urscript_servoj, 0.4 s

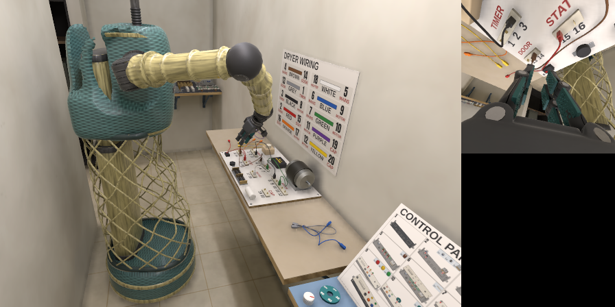R joints 106 34 48 115 131 43 95, 551 -23 976, -37 41 -84, -73 -68 -1, 26. Torso joints 797. Base. Camera 442 -1426 1589, 3 89 -45, 100 -2 3
servoj([1.8495, 0.5952, 0.8446, 2.0020, 2.2864, 0.7548, 1.6575])
rq_move(196)
set_torso([0.797])
set_base([0.000, 0.000, 0.0000])

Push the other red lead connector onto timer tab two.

servoj([1.8498, 0.3620, 0.9079, 1.9345, 2.1692, 0.9870, 1.3605])
set_base([0.000, 0.000, -0.0006])
